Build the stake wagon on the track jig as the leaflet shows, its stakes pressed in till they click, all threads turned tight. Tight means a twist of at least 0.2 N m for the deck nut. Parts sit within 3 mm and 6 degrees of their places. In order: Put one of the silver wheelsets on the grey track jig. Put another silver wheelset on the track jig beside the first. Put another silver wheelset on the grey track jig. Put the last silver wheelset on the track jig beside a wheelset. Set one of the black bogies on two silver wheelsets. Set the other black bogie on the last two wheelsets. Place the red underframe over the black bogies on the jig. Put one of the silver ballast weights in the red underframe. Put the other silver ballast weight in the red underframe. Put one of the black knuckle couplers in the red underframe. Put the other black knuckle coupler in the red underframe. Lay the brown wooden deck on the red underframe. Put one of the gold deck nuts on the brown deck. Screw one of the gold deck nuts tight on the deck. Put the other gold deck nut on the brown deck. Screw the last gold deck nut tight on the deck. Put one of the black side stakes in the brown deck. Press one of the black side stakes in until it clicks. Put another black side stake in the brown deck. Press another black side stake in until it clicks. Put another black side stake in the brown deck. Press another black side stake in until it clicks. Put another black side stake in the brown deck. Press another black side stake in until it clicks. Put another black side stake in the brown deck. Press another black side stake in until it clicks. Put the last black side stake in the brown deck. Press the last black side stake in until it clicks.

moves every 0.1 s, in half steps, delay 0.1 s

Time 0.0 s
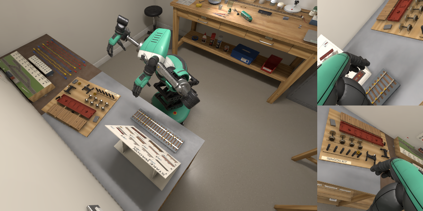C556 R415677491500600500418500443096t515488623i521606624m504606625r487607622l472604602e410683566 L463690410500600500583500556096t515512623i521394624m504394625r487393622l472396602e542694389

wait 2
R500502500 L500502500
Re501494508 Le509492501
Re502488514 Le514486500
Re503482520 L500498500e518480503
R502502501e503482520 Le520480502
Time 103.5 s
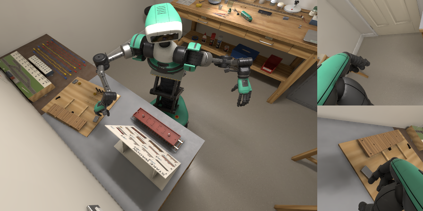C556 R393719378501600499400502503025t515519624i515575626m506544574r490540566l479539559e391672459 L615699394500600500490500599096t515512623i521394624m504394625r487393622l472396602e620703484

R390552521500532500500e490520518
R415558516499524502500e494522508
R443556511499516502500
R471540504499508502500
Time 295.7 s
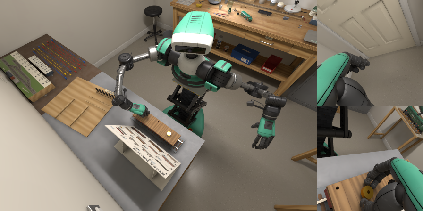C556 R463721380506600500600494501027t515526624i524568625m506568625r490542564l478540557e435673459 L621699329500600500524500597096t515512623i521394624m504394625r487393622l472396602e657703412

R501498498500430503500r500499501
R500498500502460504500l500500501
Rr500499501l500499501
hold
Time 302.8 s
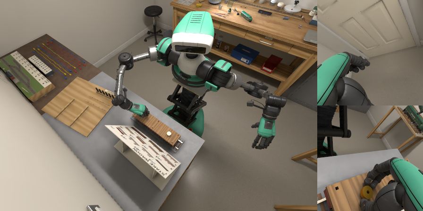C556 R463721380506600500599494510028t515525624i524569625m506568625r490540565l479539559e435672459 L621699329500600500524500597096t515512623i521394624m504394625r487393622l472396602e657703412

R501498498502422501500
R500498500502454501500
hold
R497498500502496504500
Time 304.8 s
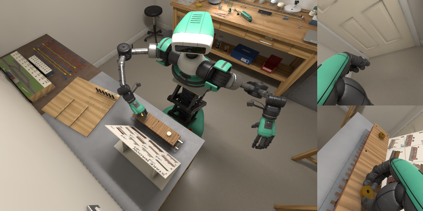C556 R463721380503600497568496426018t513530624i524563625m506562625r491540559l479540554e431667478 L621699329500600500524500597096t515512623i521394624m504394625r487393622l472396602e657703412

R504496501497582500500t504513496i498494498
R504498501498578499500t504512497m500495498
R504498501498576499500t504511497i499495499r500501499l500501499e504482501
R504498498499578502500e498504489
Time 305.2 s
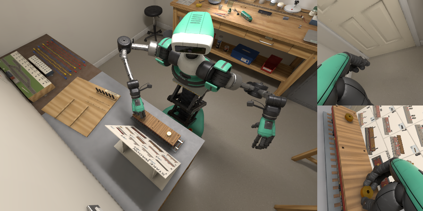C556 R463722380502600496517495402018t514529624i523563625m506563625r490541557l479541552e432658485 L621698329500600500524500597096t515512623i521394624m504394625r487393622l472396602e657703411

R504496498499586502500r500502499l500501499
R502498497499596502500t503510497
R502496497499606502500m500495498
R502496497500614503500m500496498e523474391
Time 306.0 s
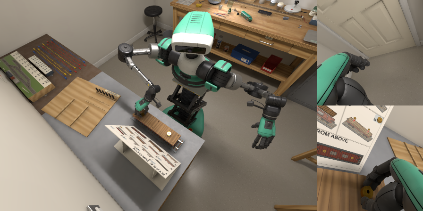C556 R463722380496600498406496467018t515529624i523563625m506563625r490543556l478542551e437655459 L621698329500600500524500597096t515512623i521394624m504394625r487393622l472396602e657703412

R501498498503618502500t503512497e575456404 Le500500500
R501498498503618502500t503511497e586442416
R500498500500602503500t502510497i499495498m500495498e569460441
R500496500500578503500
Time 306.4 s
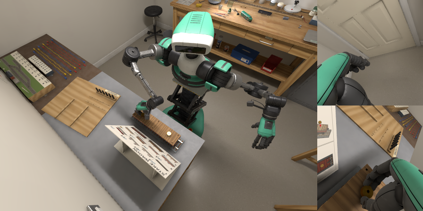C556 R463722380496600502407495536018t515530624i524563625m506563625r490543556l478542551e450649440 L621698329500600500524500597096t515512623i521394624m504394625r487393622l472396602e657703412

R498496499502546501500i499494498
R500498500t502513496i499493498m500494497
Rt502515496i499492498m500492497
Ri499492498
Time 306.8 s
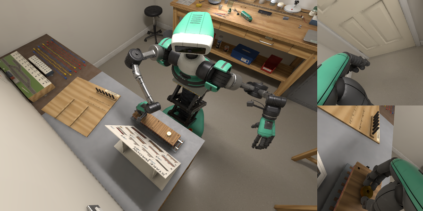C556 R463722380496600504427494568018t515530624i524563625m506563625r490543556l478542551e456648435 L621698329500600500524500597096t515512623i521394624m504394625r487393622l472396602e657703411

Rt502516496i498491498
Rt501510497i499494498m500495498
R500496500500496500500t500502499i500499499m500499499
R501496498500488500500t500499500i500501500m500501500
R501496498500472500500t500499500i500502500m500501500
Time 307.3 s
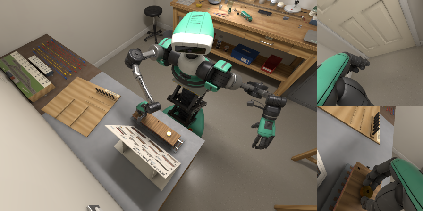C556 R463721380496600504425494566020t515529624i524564625m506564625r490543556l478542551e456648435 L621699329500600500524500597096t515512623i521394624m504394625r487393622l472396602e657703411

R502498501498450499500t500498500i500502500m500502500
R502498501498418499500t500497500i500502500m500502500e477470543
R502498501500396500500
R502498504500384500500t500499500e463468574
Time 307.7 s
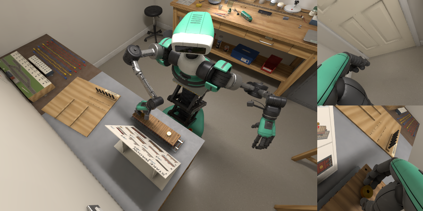C556 R463721380495600502408495539024t515527624i524566625m506566626r490543556l478542551e453645440 L621699329500600500524500597096t515512623i521394624m504394625r487393622l472396602e657703411

R502500504500384500500
R502500504498384499500e452488600
R500500503498384499500i500501500m500501500
R499498504498382499500m500501499e452516618
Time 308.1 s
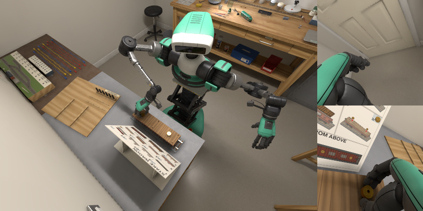C556 R463721380495600499408495462026t515526624i524567626m506567626r490543556l478542551e445640456 L622699329500600500524500597096t515512623i521394624m504394625r487393622l472396602e657703411

R498498503500386500500m500500499
R498498503498394499500
R498502503500402497500e481526572
R496502502500412497500r500499502l500499501
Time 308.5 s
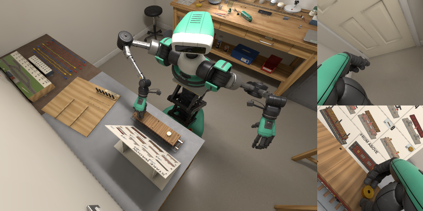C556 R464721381498600496470495405027t515526624i524568626m506568625r490543556l478542551e437645477 L621698329500600500524500597096t515512623i521394624m504394625r487393622l472396602e657703412

R496500499498422499500e488530531
R495500497498430499500l500500501e480556522
R494500498500430497500r500500501l501500501e475582512
R493502500501424498500r500499504l501498503e478594497
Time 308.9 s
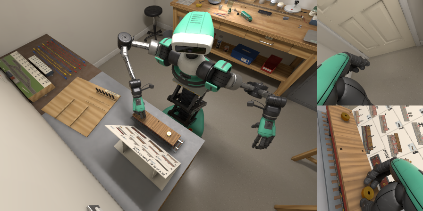C556 R463721380500600495523495403027t515526624i524568626m506568625r490542558l478541552e434651484 L622699329500600500524500597096t515512623i521394624m504394625r487393622l472396602e657703412

R494502501501418498500m501501500r500499504l501498503e484590481
R497502500501408498500r500500504l501498503
R498500499500396497500t500499500r500501503l501499503
R500502497501386498500r500500502l500500502
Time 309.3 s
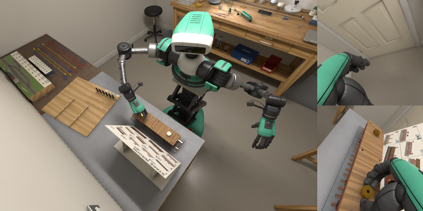C556 R463721381504600497573495432027t515526624i524568626m506569625r490541563l479539556e430667481 L621698329500600499524500597096t515512623i521394624m504394625r487393622l472396602e657703411

R500502497501382498500r500500502l500500502
R501500496501382498500e533512379
R502500497501382498500r500500502l500500501
R501498498502398501500r500499501l500501501e546488396
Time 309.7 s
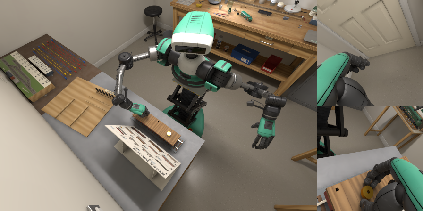C556 R463721380507600500600493505028t514525624i524568626m507569625r490541565l479538558e434673461 L621699329500600500524500597096t515512623i521394624m504394625r487393622l472396602e657703412

R503500500502420501500
R500498500502452504500
R500500500502478504500
hold
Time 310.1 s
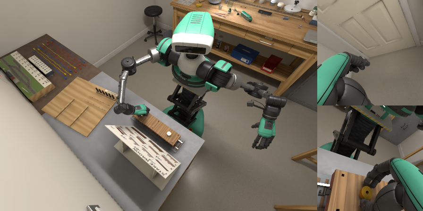C556 R463721380506600502587493549028t515525624i524568626m507569625r490540566l479539559e441672445 L622699329500600500524500597096t515512623i521394624m504394625r487393622l472396602e657703412

hold
R500500500500500500500
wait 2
R499500502500502500500t500502500i500496500m500497500
Rt500504500i500495500m500496500
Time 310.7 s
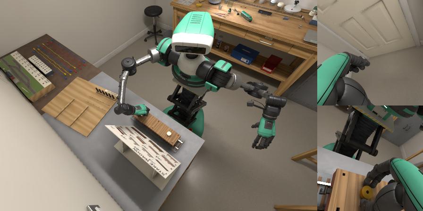C556 R463721380505600503586494551028t515525624i524568626m507569625r490540566l479539559e442672444 L621699329500600500524500597096t515512623i521394624m504394625r487393622l472396602e657703412

R499500502500504500500m500496500
R500500500500510500500t500504500m500497500
R502500501500526500500t501504499i499497499
R502500501500546500500t502511497i499494498m499496498r500500497l500500498e477496540
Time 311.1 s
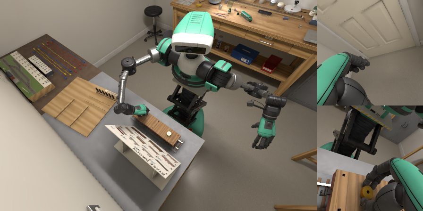C556 R463721380505600503588494547022t514528624i524564626m507565625r490540566l479539559e441672445 L621699329500600500524500597096t515512623i521394624m504394625r487393622l472396602e657703412

R499500502500576500500t502516495i498491497m499494497l501500497
R499498502500600500500i499493498r500500497e458492595
R500498503497614500500t502516496i499491498m500494498r500500497l501501498
R502498501497616500500t503515496r500500497l500500498
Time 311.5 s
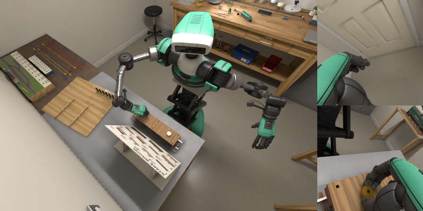C556 R463722380505600501600495504018t514530623i524562625m506563624r490540563l479539557e435671458 L621699328500600500524500597096t515512623i521394624m504394625r487393622l472396602e657703411

R502498501498618499500r500500497l500500498e479480610
R502498501498616499500i498492497r500500497l500500498
R503498500497604500500t504514496l500501498e499452575
R503496500497590500500t504513496m500495498r500501498l500501498
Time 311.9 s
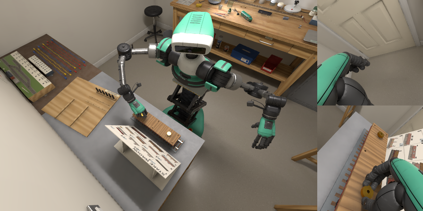C556 R463722380504600497565495425018t513530624i525562625m506563624r491540559l479540554e431668479 L621699329500600500524500597096t515512623i521394624m504394625r487393622l472396602e657703411

R503496500498582499500i498493498l500501498
R503498500498580499500t504514496r499501499
R504496501499578502500t504515496i498492498m500494498r499501499l500501499e502484501
R504496501500580503500e498510486 Le500500500
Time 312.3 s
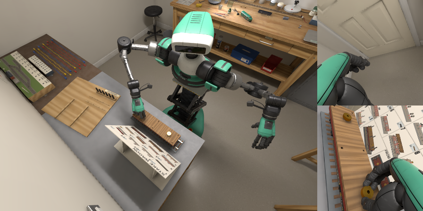C556 R463722380502600495514495401018t513529624i524562625m506563624r490541557l478541551e432659485 L621698329500600500524500597096t515512623i521394624m504394625r487393622l472396602e657703412

R501496498499592502500r500501499
R501496496499606502500t504513496r500502499
R501496496499614502500t504512497i499492497m500494498
R501496496500616503500t504511497i499493497m500495498
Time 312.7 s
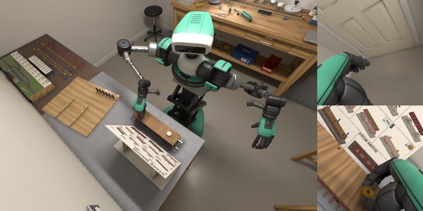C556 R463722380499600496461496408018t514530624i524562626m506563625r490542556l478542551e432660479 L621698329500600500524500597096t515512623i521394624m504394625r487393622l472396602e657703412

R501496496500618503500i499493498e536478376
R501496496500618503500i498494498m500496498e550478374
R500498497503618502500t504513496i498493498m500495498e557478384
R501496498503618502500e568458396
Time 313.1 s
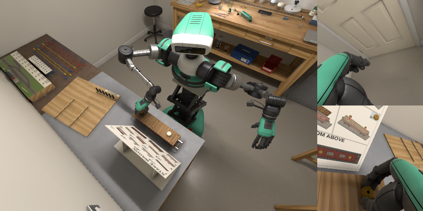C556 R463722380496600498404496474018t514529624i524562625m506563625r490543556l478542551e437657457 L621698329500600500524500597096t515512623i521394624m504394625r487393622l472396602e657703411

R501498498503618502500t504514496e583442407 Le500500503
R500496497503614502500t503515496i499491497m499494498e581448423
R500496497502594501500
R498496499502568501500
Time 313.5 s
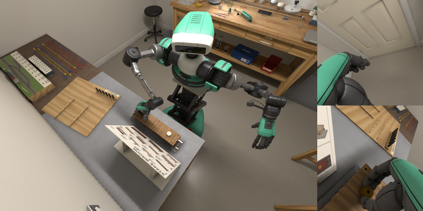C556 R463722380496600502409495542018t515530624i524562625m506563625r490543556l478542551e451648440 L622699329500600500524500597096t515512623i521394624m504394625r487393622l472396602e657703412

R500498500502538501500t503514496i498491497
Rt503513496
R502498501500502500500t503512497i498492498
hold
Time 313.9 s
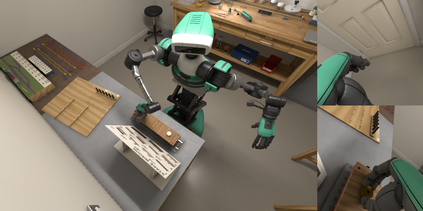C556 R463722380496600504427494568018t514530624i524562625m506563625r490543556l478542551e455650435 L621698329500600500524500597096t515512623i521394624m504394625r487393622l472396602e657703411

Rm500495498
R500498500500498500500t501506499i499496499m500497499
R501496498500496500500t499500500i500500499m500501500
R503496500500484500500t500499500i500501500e503488502
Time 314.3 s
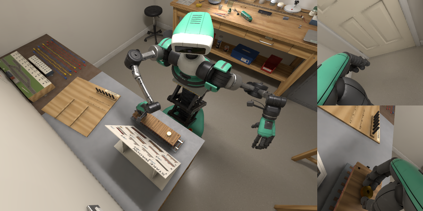C556 R463722380496600504426495567019t514529624i524563626m506563625r490543556l478542551e455650435 L621698329500600500524500597096t515512623i521394624m504394625r487393622l472396602e657703411

R503498500500464500500t500499500i500502500m500502500
R502498501500436500500t500498500i500502500m500502500
R502498501498406499500t500497500i500502500m500502500e474470548
R502498504498386499500t500498500
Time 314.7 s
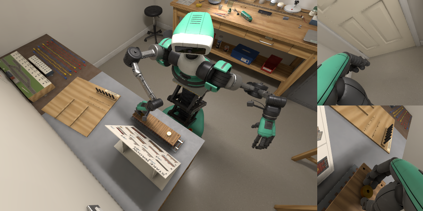C556 R463721380495600503409495542024t514527624i524566626m506567625r490543556l478542551e454647438 L622699329500600500524500597096t515512623i521394624m504394625r487393622l472396602e657703411

R502498504500378500500i500501500e455470585
R501500506499378502500
R500498503497378500500i500502500r500499502l500499501e448494613
R499500504498378499500t501500500r500498504l500498503
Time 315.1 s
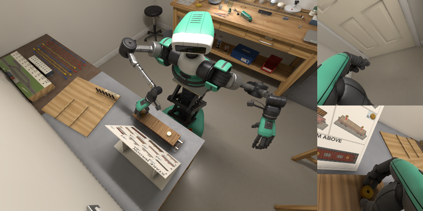C556 R463721380495600498408495461026t514526624i524567626m506568625r490543556l478542551e445642453 L622698329500600500524500597096t515512623i521394624m504394625r487393622l472396602e657702412

R499500504498376499500r500498504l501499504e456526623
R498500503498386499500r500500502l501500502
R499498502498402499500r500500501l500500501
R497500500498416499500
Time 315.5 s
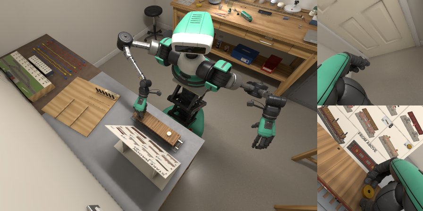C556 R464721381498600496465495406027t515526624i524569626m506568625r490541560l479540555e436645476 L621698329500600500524500597096t515512623i521394624m504394625r487393622l472396602e657703412

R497500500500422497500
R496500499498426499500e488534524
R494500498498430499500e481564513
R494502498498432499500r500500502l501500501e479582505 Le500500500
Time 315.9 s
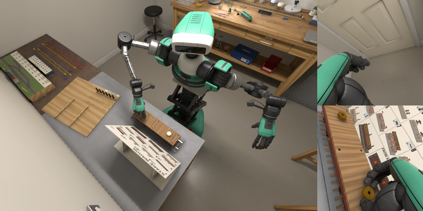C556 R464721381500600495518495402027t515526624i524569626m506568625r490541560l478540555e434650484 L622699329500600500524500597096t515512623i521394624m504394625r487393622l472396602e657703412

R493500500501436498500t500499500m501501500r500499503l501500502
R497502500501442498500r500499504
R500498500500462497500l500500502
R500500500r500500502
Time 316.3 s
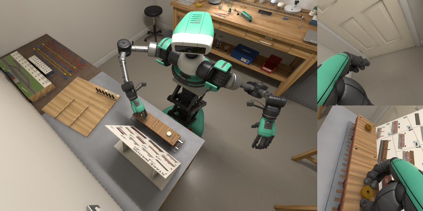C556 R463721380503600496557495418028t515525624i524569626m506568625r490540564l479540557e431662483 L621698329500600500524500597096t515512623i521394624m504394625r487393622l472396602e657703412

R500500500500496500500i499499500l500500502
R500500500r500500501
hold
Rl500499501
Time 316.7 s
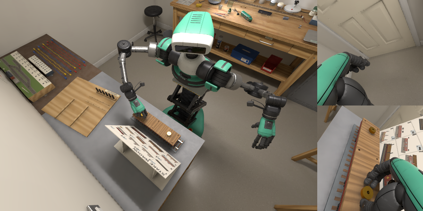C556 R463721380504600496560494420028t515525624i524568626m507569625r490540565l478540559e431664482 L621698329500600500524500597096t515512623i521394624m504394625r487393622l472396602e657703412

R500500500t500504501i500494500m500495500
R498502499
Rt500505500m500495500
R498500499500502500500t501505498i500497499m500499499
R498500499500504500500t501515495i499493497m499495497r500500498l501500498
